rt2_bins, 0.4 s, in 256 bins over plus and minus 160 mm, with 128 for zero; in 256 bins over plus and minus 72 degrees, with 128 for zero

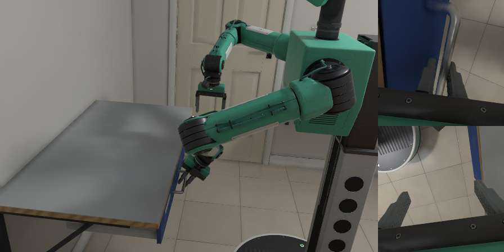R 431 -191 971, 0 1 -100, 100 -7 0, 100. L 513 -5 710, 53 0 -85, -85 0 -53, 18. Base. Camera 369 1217 1523, 10 -91 -41, -99 -13 4

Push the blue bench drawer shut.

0 128 128 127 128 128 128 24 114 127 142 128 128 128 170 128 128 128
